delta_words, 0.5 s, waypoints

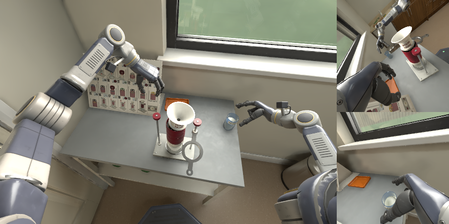R 339 559 426, -70 70 13, 17 0 99, 96, tips 15 -9 124, 23 101 126, 6 103 125, -10 40 66, -21 39 59. L -77 441 456, 0 100 0, -99 0 17, 44, tips 15 -18 124, 24 -77 125, 6 -76 125, -10 -40 66, -21 -39 59. Base. Head -5 52. Camera 683, 0 79 62, 100 0 0

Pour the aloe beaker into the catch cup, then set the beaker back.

R right 25 down 24 away 4 tipaway 0 open 1t500500500i500501500m500500500r500500499l500500500 L right 0 close 1t499500500i500499500m500500500r500500500l500499499 B500500500
